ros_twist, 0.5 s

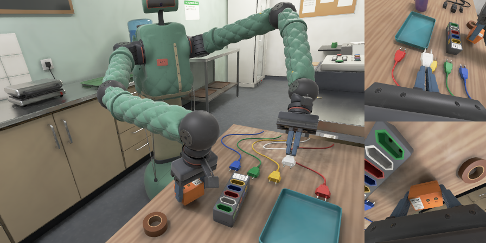R 1023 -208 39, -25 -6 -97, 25 -97 -1, 70. L 1032 119 77, 44 -55 -71, -78 -62 0, 5. Camera 1471 -354 445, -88 27 -39, 33 94 -8

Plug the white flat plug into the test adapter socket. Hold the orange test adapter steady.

right_twist: {linear: {x: 0.001, y: -0.007, z: -0.001}, angular: {x: -0.01, y: 0.00, z: -0.65}}
right_gripper: {position: 0.060}
left_twist: {linear: {x: -0.094, y: -0.141, z: 0.020}, angular: {x: -0.01, y: 0.01, z: 0.15}}
left_gripper: {position: 0.000}
